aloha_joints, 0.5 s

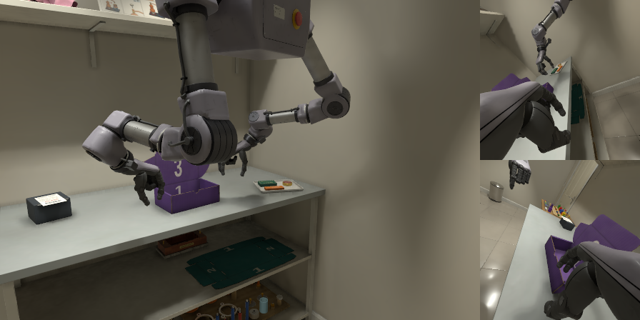R joints -30 30 114 59 -48 -45, 294 -296 139, 4 12 -99, 73 68 11, 64, tips 15 9 124, 24 88 126, 5 88 125, -11 40 66, -27 37 59. L joints -21 5 118 51 -90 -80, 258 147 159, 1 -17 -99, -7 98 -17, 14, tips 15 -26 124, 22 -67 125, 5 -44 74, -11 -40 66, -27 -38 60. Torso joints 678. Base. Camera -467 721 461, 57 -80 -21, -81 -58 0
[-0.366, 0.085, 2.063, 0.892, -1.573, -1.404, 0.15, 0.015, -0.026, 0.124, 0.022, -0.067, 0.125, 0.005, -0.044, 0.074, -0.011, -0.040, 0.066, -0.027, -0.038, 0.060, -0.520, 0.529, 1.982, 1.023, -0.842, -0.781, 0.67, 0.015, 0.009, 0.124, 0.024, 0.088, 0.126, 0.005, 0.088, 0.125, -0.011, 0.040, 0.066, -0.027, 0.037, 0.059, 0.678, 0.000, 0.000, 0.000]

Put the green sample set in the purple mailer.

[-0.366, 0.083, 2.063, 0.889, -1.574, -1.405, 0.15, 0.015, -0.027, 0.124, 0.022, -0.067, 0.126, 0.005, -0.044, 0.073, -0.011, -0.040, 0.066, -0.027, -0.038, 0.059, -0.599, 0.657, 1.835, 0.668, -0.480, -0.045, 0.68, 0.015, 0.008, 0.124, 0.024, 0.087, 0.125, 0.005, 0.087, 0.125, -0.011, 0.040, 0.067, -0.027, 0.037, 0.060, 0.678, 0.000, 0.000, 0.000]
